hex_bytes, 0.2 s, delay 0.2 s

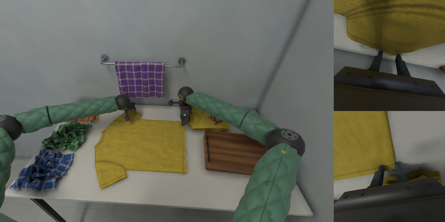R 115 726 771, 0 100 1, 5 -1 100, 31. L -234 724 885, 3 76 65, -100 0 5, 36. Base. Camera 745, 1 64 77, 100 -2 0

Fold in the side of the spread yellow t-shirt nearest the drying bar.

8007FD818800800800B7481B7FE819800800800AB4800800800
